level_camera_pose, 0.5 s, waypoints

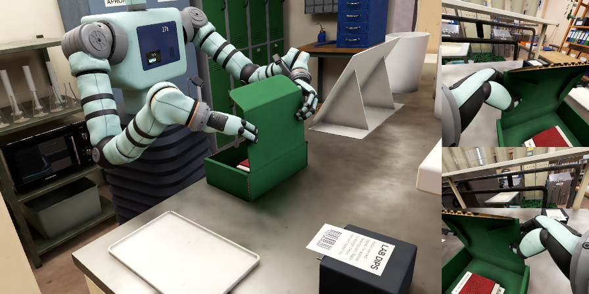R 41 291 735, 58 62 53, 68 -1 -73, 0, tips 10 36 101, 19 47 104, 3 49 103. L 164 291 853, -56 62 -55, -69 1 72, 1, tips 10 -35 101, 17 -48 104, 3 -50 104. Base. Camera 456, -4 39 92, 100 9 0
R510573434558562553568499427000t500500500i500500500m500500500 L541573463444562445431501572001t500500500i500500500m500500500 B500500500

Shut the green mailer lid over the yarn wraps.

R510573436560562551569493428000t506520490i497485493m501494497 L539573464446562442431508572000t506480490i500515494m500506498
